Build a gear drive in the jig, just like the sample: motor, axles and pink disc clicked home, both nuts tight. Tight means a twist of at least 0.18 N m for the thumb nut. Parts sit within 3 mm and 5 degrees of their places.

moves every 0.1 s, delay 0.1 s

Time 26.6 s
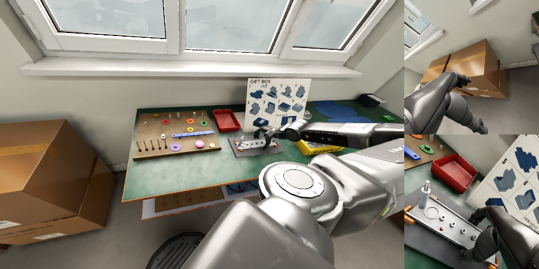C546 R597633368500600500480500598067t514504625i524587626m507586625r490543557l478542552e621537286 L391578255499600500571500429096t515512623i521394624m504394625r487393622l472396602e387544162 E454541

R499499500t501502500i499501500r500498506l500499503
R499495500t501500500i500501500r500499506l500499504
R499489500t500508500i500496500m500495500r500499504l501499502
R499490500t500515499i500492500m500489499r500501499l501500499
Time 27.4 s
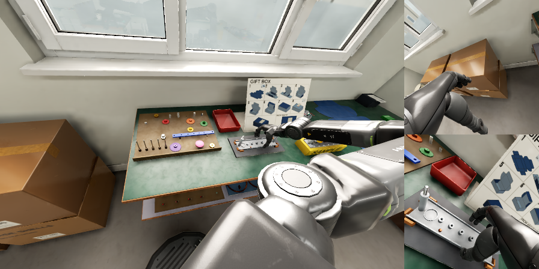C546 R597630368500600500480500598066t515507625i524588625m507588625r490540566l478539559e621534286 L391578255499600500571500429096t515512623i521394624m504394625r487393622l472396602e387544162 E454541

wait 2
Rt500497500i499504500m499490497
Rt500491500i496510500m498473486
Rt500487500i494512500m499459463
Rt500487499i494510499m501468457
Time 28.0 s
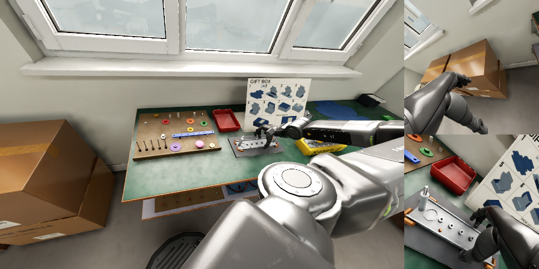C546 R597630368500600500480500598067t515503625i522593626m505576621r490540566l478539560e621534286 L391578255499600500571500429096t515512623i521394624m504394625r487393622l472396602e387544162 E454541

Rt500490498i495507498m501484469
hold
Rm500499493
Ri500503499
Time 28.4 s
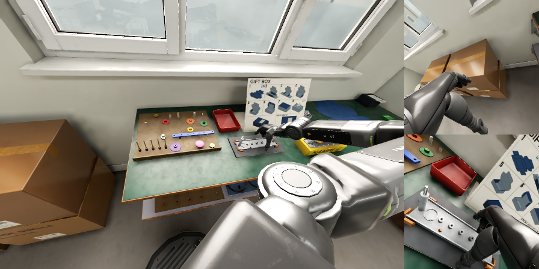C546 R597630368500600500480500598070t515488623i515603625m506544579r490540566l478539560e621534286 L391578255499600500571500429096t515512623i521394624m504394625r487393622l472396602e387544162 E454541

hold
hold
hold
hold
R497484500t500510501i500496501
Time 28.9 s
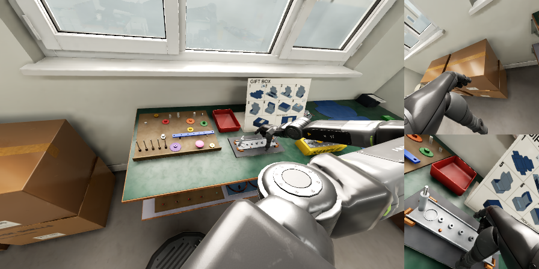C546 R597630368500600500480500598072t515488623i515606624m506544574r490540566l478539560e621534286 L391578255499600500571500429096t515512623i521394624m504394625r487393622l472396602e387544162 E454541

R493470500500499500500t500515502i500490502
R481462499500497500500t500515499i500489501e498484489
R468464499501497500500t500512493i500487496e499490492
R455475500501496500500t500512486i499489492e499498501
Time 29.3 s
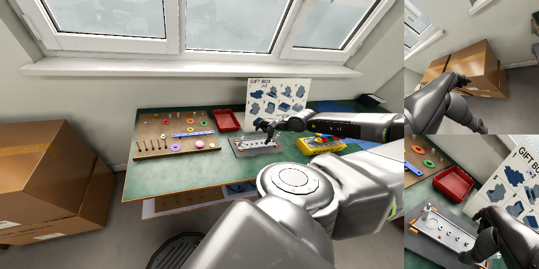C546 R591619368500600501477499597051t515503624i515594625m506544574r490540566l478539560e620529283 L391578255499600500571500429096t515512623i521394624m504394625r487393622l472396602e387544162 E454541

R448488501500496500500t501511485i500488485e500508512
R443498501500496501500t501510489i501489486
R443501501501496501500t502512494i502490490
R443502500501495501500i502490497
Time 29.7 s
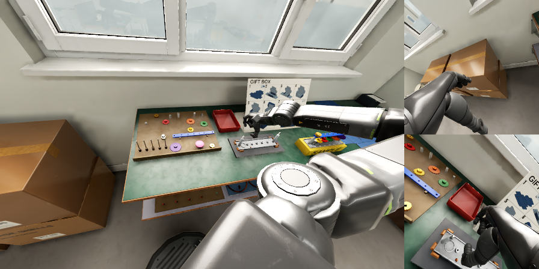C546 R570615368499600501472498596029t516517608i516578609m506544574r490540566l478539560e620532287 L391578255499600500571500429096t515512623i521394624m504394625r487393622l472396602e387544162 E454541

R443501500501495501500t501505499i501494499
R443502500500495500500t499500500i500495500
R442502500500495500500t499499500i500495500
R443502500501495501500i500496500e482523539
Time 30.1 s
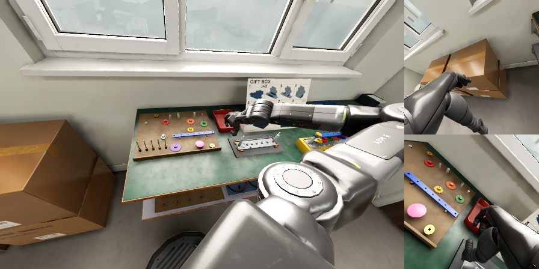C546 R546616368499600502465498594018t517524606i517569608m506544574r490540566l478539560e617540300 L391578255499600500571500429096t515512623i521394624m504394625r487393622l472396602e387544162 E454541

R443501500501495501500t501503500
R444501500501495501500t501504500
R444502500501495500500t501500500i500499500
R443502500501495500500t500503499i501495498m500500499r500500499l501500499
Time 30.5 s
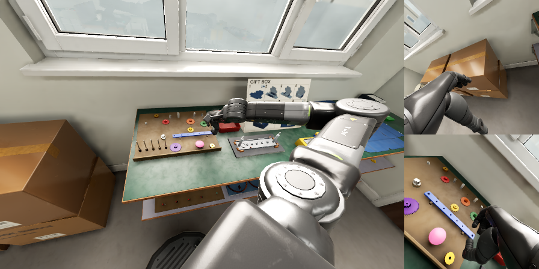C546 R522617369497600503459496591014t517526606i517567608m506543574r490540566l478539560e608548317 L391578255499600500571500429096t515512623i521394624m504394625r487393622l472396602e387544162 E454541

R443501500501495501500t500500499i500499500m501500500r499500500l501500500
R444501500501496501500t500505499i501496499m500500499r500500499l500500499
R445501499501496501500t500501501i499502501m500500501r500500501l500499500
R444501499501496501500
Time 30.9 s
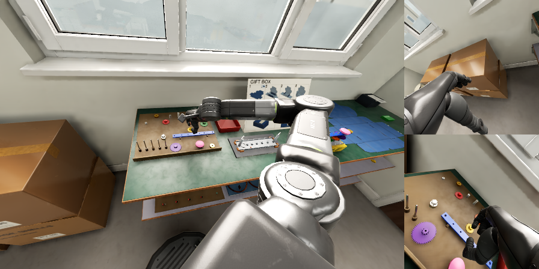C546 R498618369497600504453495588010t517528606i518563607m506543574r490540566l479539559e592557333 L391578255500600500571500429096t515512623i521394624m504394625r487393622l472396602e388544162 E454541

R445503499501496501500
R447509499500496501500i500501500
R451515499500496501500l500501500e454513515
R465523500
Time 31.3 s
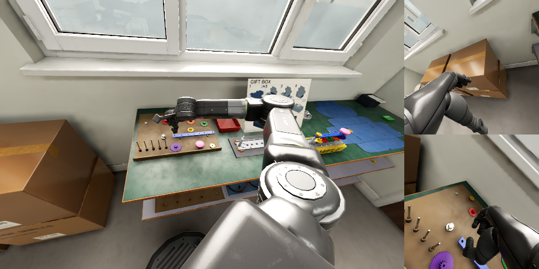C546 R475621369495600503448495585012t517528607i517566608m506543575r490540566l479538559e572564342 L391578255500600500571500429096t515512623i521394624m504394625r487393622l472396602e388544162 E454541

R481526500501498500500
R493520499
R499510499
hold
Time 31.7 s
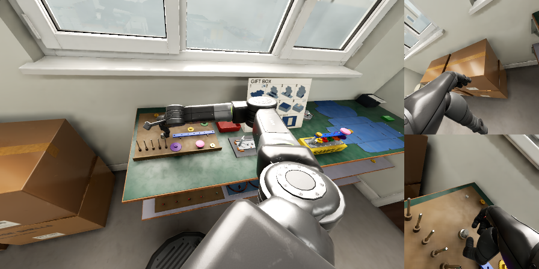C547 R468629369496600504445495584012t517528607i518566608m506543575r490540567l479539559e562568345 L391578255500600500571500429096t515512623i521394624m504394625r487393622l472396602e388544161 E454541

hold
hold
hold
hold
